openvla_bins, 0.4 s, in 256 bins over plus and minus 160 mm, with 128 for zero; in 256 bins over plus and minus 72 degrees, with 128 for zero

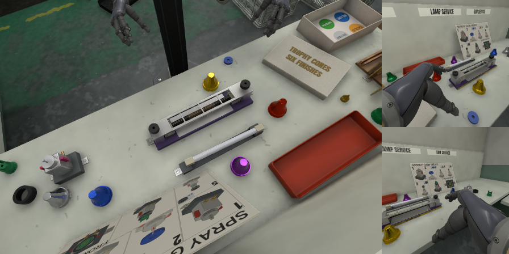R -191 -336 698, 58 72 38, -39 66 -64, 96, tips 15 -12 123, 24 105 124, 6 106 125, -10 40 67, -22 39 61. L 254 -373 701, -45 66 60, -22 -73 64, 96, tips 15 12 123, 24 -105 124, 6 -106 125, -10 -41 66, -22 -39 60. Base. Camera 697, -5 -40 -92

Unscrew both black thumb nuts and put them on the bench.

128 130 128 128 128 128 255 128 128 128 128 128 128 128 128 128 128 128 128 128 128 127 128 130 128 128 128 128 255 128 128 128 128 128 128 128 128 128 128 128 128 128 128 128 189 106 131
